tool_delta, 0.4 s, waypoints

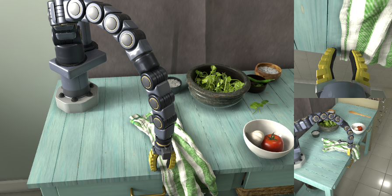R 44 648 567, -1 100 -1, 99 1 17, 30. Camera 669, 0 58 81, 100 0 0

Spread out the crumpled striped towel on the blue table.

R500501506500500498470
